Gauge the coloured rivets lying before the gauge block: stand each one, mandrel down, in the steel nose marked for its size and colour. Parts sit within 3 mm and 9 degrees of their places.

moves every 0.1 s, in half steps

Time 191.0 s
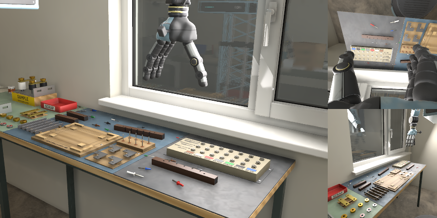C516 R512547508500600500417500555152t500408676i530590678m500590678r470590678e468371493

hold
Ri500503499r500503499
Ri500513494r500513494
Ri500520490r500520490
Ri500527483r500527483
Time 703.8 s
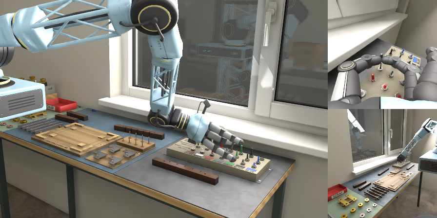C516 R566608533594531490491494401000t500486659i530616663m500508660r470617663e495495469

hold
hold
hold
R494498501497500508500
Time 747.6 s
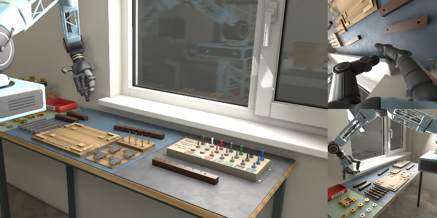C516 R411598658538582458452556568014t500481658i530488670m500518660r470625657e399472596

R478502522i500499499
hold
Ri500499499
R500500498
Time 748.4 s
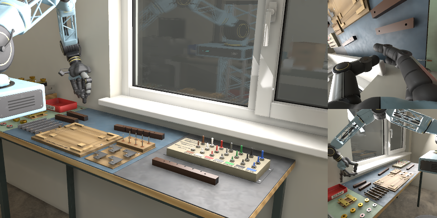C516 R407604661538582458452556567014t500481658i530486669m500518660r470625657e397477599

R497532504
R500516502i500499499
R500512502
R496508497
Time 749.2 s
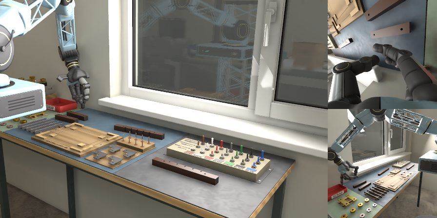C516 R405609660538582458452556567014t500481658i530485667m500518660r470625657e396479600

R489500480i500499498
R490498478
R492498476i500499498
R498500475i500499498
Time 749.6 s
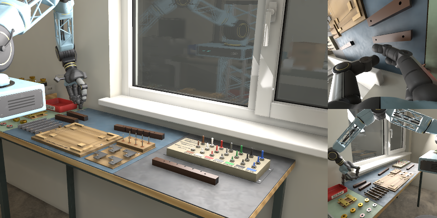C516 R403609655538582458452556568014t500481658i530484664m500518660r470625657e396476599

R500500478i500499498
R504500478i500499498
R506498477i500499498
R509500475i500498498
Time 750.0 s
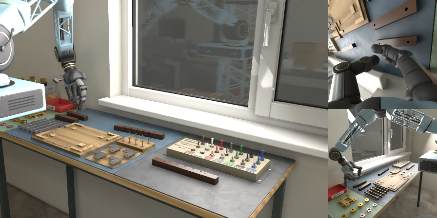C516 R403609651538582458452556567014t500481658i530482662m500518660r470625657e397473597

R510498477i500499498
R514500480i500499498
R515498484i500499498
R517500485i500499498
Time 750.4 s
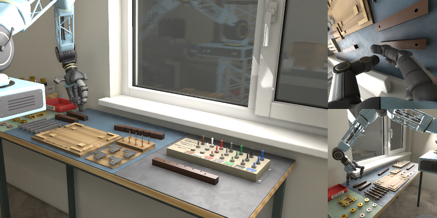C516 R406609647538582458452556568014t500481658i530481659m500518660r470625657e398470596

R519500487i500499498
R523500488i500499498
R524500490i500499498
R521500494i500499498
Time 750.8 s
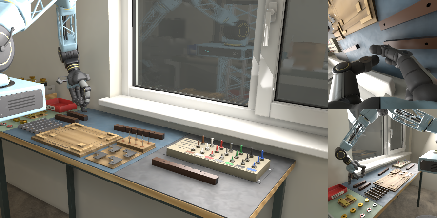C516 R410609644538582458452556568014t500481658i530479657m500518660r470625657e401469594

R519498497i500499498
R514498500i500499498
R510498502i500499498
R506500501i500499498
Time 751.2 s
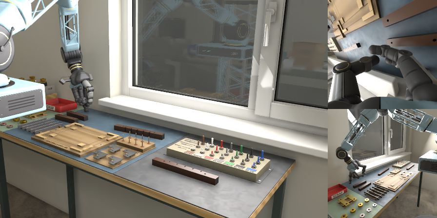C516 R413609644538582458452556568014t500481658i530478654m500518660r470625657e402469594

R504498499i500499498
R500492498i500499498
R498482498i500499498
R504470501i500499498
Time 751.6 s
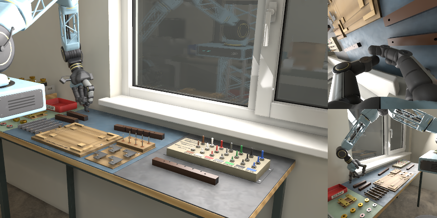C516 R413607644538582458452556568014t500481658i530477652m500518660r470625657e402468593

R514462502i500499498
R522458504i500499498e515480482
R520462504
R512476502i500499498
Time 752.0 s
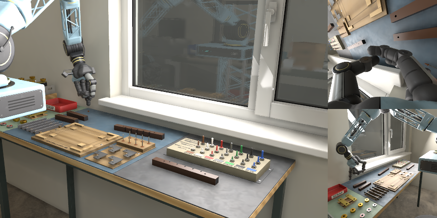C516 R417600645538583458452556568014t500481658i530476650m500518660r470625657e404463590

R504490501
hold
Ri500500498
hold
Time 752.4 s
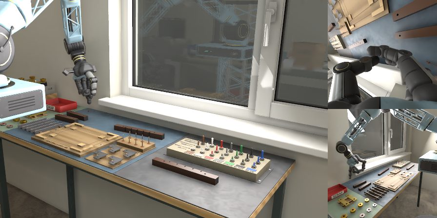C516 R417598645538582458452556568014t500481658i530476648m500518660r470625657e404463590

R495512507i500500498
R486528520i500499498
R484538522i500499498
R489536514i500499498
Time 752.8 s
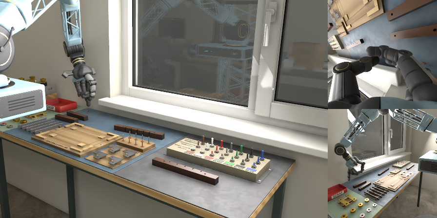C516 R415603648538582458452556567014t500481658i530475645m500518660r470625657e403467593

R497530506
R501522504i500500498
R500516502
R500510500i500500498
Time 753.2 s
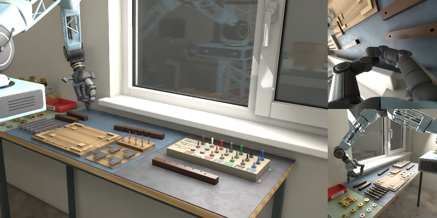C516 R415608649538582458452556567014t500481658i530475643m500518660r470625657e402471595

R506506491i500500498
R514502480
R520500469i500500498
R522500467i500499498r500500501
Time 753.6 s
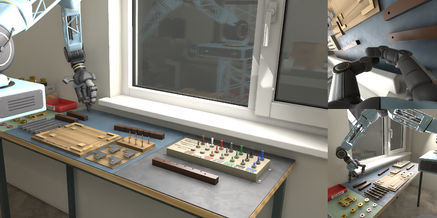C516 R417609645538583459452556568014t500481658i530474641m500518660r470625656e404469594

R520500469i500499498r500501500
R519500471i500499498
R520500469i500500498
R520500469
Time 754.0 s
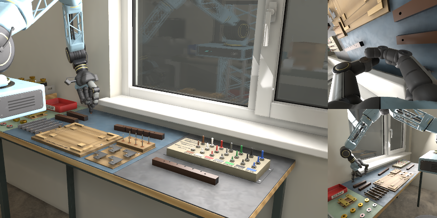C516 R421609639538583459452556568014t500481658i530474638m500518660r470626655e406466591

R520500469i500500498
R520498469r500501500e519488487
R519500471i500500498
R521500471i500500498
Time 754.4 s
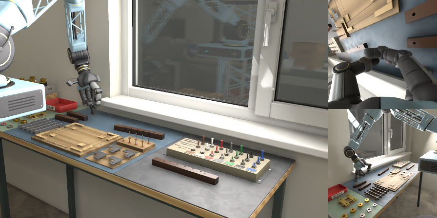C516 R425609633538583459452556568014t500481658i530474636m500518660r470628654e409463588

R519500471
R520498469i500500498
R514498476
R508494489i500500498r500501499
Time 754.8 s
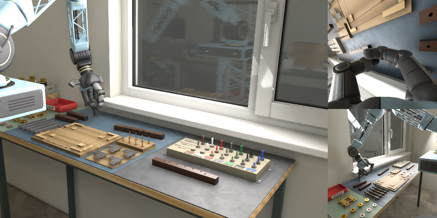C516 R429608628538583459452556568014t500481658i530473634m500518660r470627655e411460586

R503488496i500500498
R500480498
R501474494i500500498
R503468496
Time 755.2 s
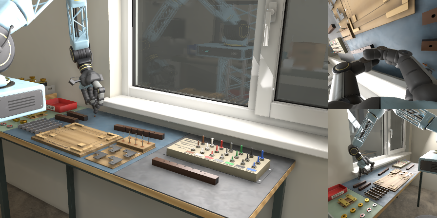C516 R429605627538582458452556568014t500481658i530473631m500518660r470627655e411457584

R503464494i500500498
R503462494i500500498
R501472496
R500486498i500500498
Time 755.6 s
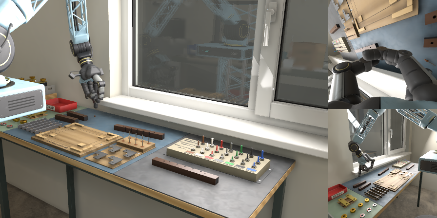C516 R430598626538583459452556568014t500481658i530473629m500518660r470627655e410452580

hold
Ri500500498
hold
R502504500i500500498
R506516499
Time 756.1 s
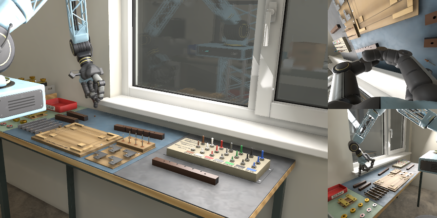C516 R430598626538582458452556568014t500481658i530473627m500518660r470627655e410452580

R513530498i500500498
R516538499
R516538499i500500498
R510530500
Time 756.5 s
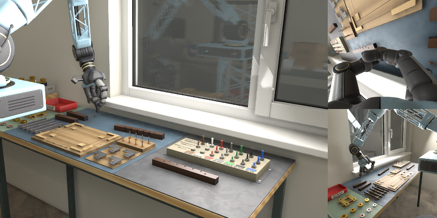C516 R433605626538582458452556567014t500481658i530474625m500518660r470627655e412457583

R502524500i500500498
R499518504
R497512504i500500498
R494506499
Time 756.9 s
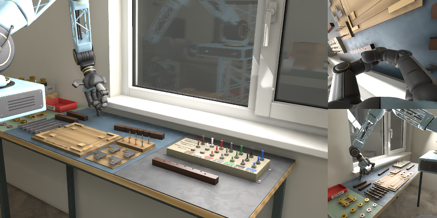C516 R433608626538582458452556567014t500481658i530474623m500518660r470627655e412460585

R489502496
R483500493i500501498
R479500490e500496498
R477500490e498496498
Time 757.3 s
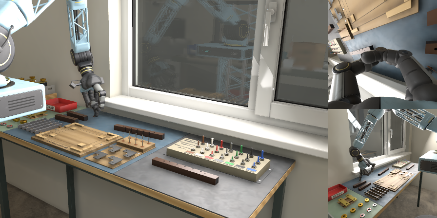C516 R430609625538582458452556568014t500481658i530474621m500518660r470627655e411459585

R479500494i500500498
R480500498
R482498501i500500499
R486498500
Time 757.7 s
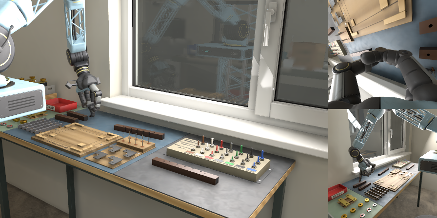C516 R425609624538582458452556568014t500481658i530475619m500518660r470627655e410459585

R487500502
R492500501
R496498501
R502490498
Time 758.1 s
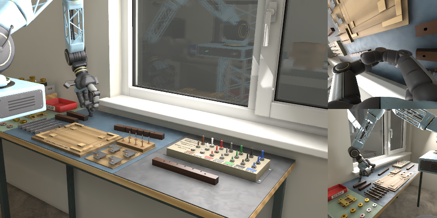C516 R424609624538582458452556568014t500481658i530475619m500518660r470627655e409459586

R507482497
R511470498
R512462502
R511458504
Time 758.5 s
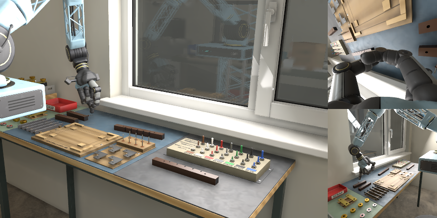C516 R425604624538583458452556568014t500481658i530475619m500518660r470627655e409455583

R511462504
R508476503
hold
hold
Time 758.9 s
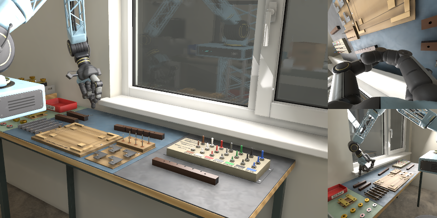C516 R427598625538583458452556568014t500481658i530475619m500518660r470627655e409452581

hold
R500500500t500498501i500501506r500498501
R495502507503498505500t500485509i500544555m500497498r500496503
R491506515506498509500t500476510i500619555m500500499r500499501
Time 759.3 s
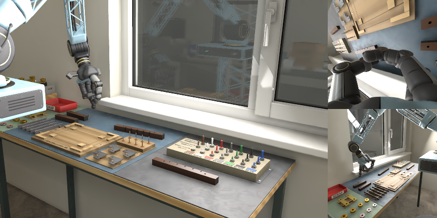C516 R426599626538583459452555568017t500477661i530480639m500517660r470622659e410452581

R489508518508496512500t500483502i500645518m500501500
R489508518508496512500t500495493
R487508518510496510500t500504492
R489508518510496510500t500505495i500513490r500501499
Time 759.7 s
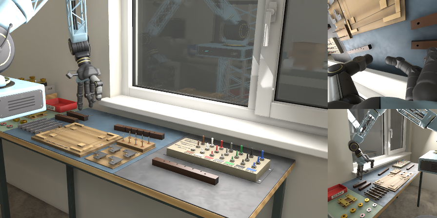C516 R424600629532588465446548569030t500464660i530621660m500518660r470624658e412452579

R489508518510496512500
R489508518508496512500t500502500
R489508518508496512500t500504501
R487508518510496510500t500506501
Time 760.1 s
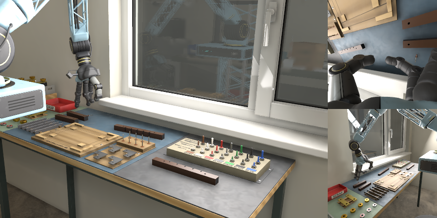C516 R421602633526592471441539570025t500469657i530625657m500518660r470623659e415452578

R489508518510496510500t500508500
R489508518510496512500t500507500
R489510518508496512500
R489510518508496512500t500504500
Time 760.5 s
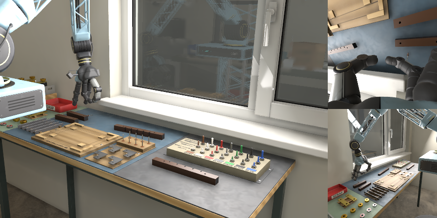C516 R419604637520595478436530571017t500477658i530625657m500518660r470623659e418452577

R487508518508496512500t500500499i500498501m500497499r500501499
R489508518510496512500t500500501i500499500m500500501r500502498
R489508518510496510500t500499500m500499500r500502498
R489508518510496510500t500502500i500502499m500501500r500503497
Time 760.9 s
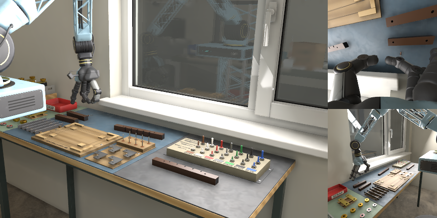C516 R416606641513598484432521570016t500478658i530623657m500517660r470622659e421453576

R487510518508496512500i500501500m500501500e528510493
R491510517508496512500t500502500e532512493
R489510518510496512500
R489508518510496510500
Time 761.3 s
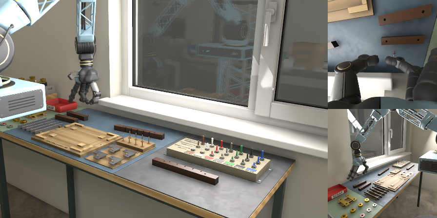C516 R414608645506599490429511569014t500480658i530625657m500517660r470622659e426455575

R487510518510496512500
R489510518508496512500
R489510518508496512500
R489508518508496512500
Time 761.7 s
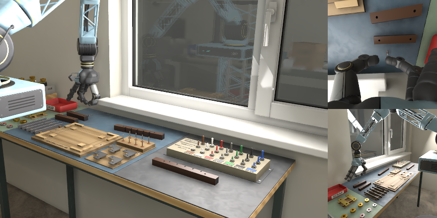C516 R411610649499600496426502568014t500480658i530625657m500518660r470622659e431457574

R489508518510496512500
R491508517510496510500
R492506511
hold
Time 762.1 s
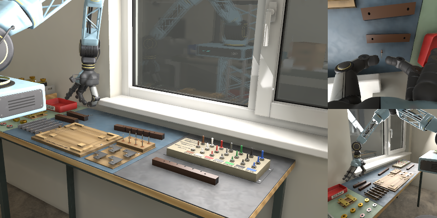C516 R409612653493600502425493566014t500480658i530625657m500518660r470622659e435460573

hold
hold
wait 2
R502512500
R504524503
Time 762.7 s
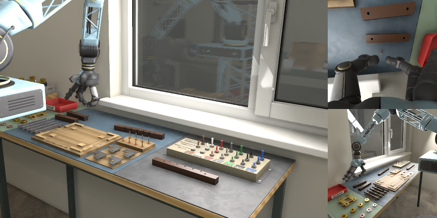C516 R409612653493600502425493566014t500480658i530625657m500518660r470622659e435460573

R504532503
R502528500
R500518498
hold
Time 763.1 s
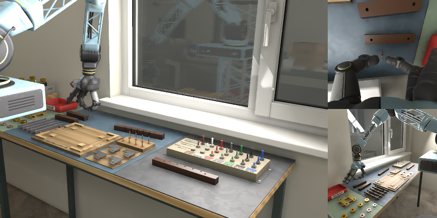C516 R409618653493600502425493566014t500480658i530625657m500518660r470622659e435464576

hold
hold
hold
R500522502
R497542504500502502500
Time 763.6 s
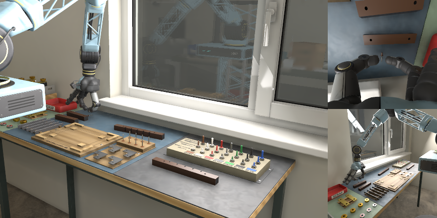C516 R409620653493600502425493566014t500480658i530625657m500518660r470622659e435465576

R497546504
R500528502500502500500
R500514500
R500512500
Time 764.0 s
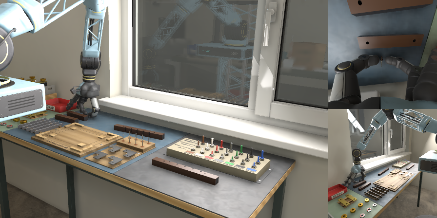C516 R409626654492600502426493567014t500480657i530625657m500518660r470622659e435469580

hold
hold
hold
Rt500502501m500497500r500502498
R500502502t500503501m500495500
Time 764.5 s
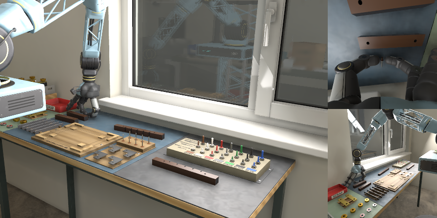C516 R409626653493600502426493567012t500481657i530625657m500516660r470622660e435469580

Rm500495500
Rt500503501m500495500r500503497
Rt500503501m500495500
Rt500503501m500495500
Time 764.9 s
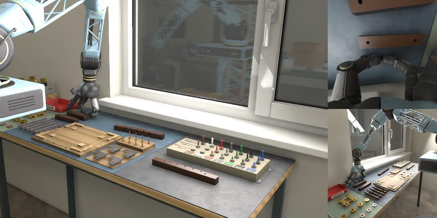C516 R409626654493600502426493567002t500485657i530625657m500510660r470621661e435469580

Rt500503501m500496500
Rt500499500m500499499
R498504500t500500499i500498502m500497498r500503497
Rt500501499i500495504m500496497r500499500
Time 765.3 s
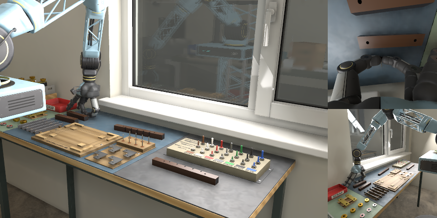C516 R409626654493600502426493567000t500485656i530624658m500509660r470620661e435469580

Rt500502500i500494505m500496498r500498502
Ri500494505r500498501
R500496500t500502500i500492506m500497499r500499500
R498488500t500502499i500492506m500496498r500498501
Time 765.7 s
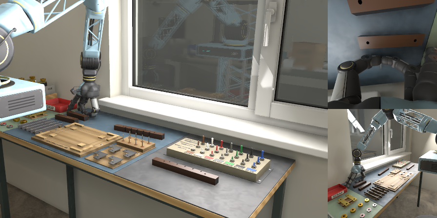C516 R409626654492600502426493567000t500486657i530615665m500506659r470612667e435469580

R500478500t500503499i500492506m500495498r500499501
R500472500t500502500i500492505m500496499r500500499
R500480500t500501500i500496503m500498499r500502498
R500490500i500499500r500502498
